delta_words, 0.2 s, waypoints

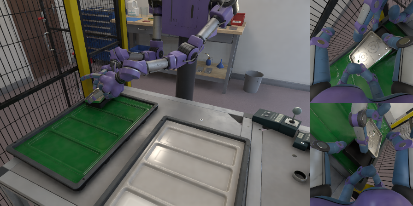R -300 570 1029, -24 55 -80, -96 0 28, 97, tips 0 -72 179, 105 0 179, 1 45 184, 26 0 113. L -304 530 919, -74 63 24, 33 2 94, 127, tips 0 90 179, 110 0 179, -1 -57 184, 26 0 113. Camera 1464, 0 53 85, 100 0 0

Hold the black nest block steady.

R up 1 cw 1 close 15t500511499i500500500m499486496r500500500 L down 4 away 19 tipaway 1 cw 6 close 15t500496501i500500500m501507499r500500500
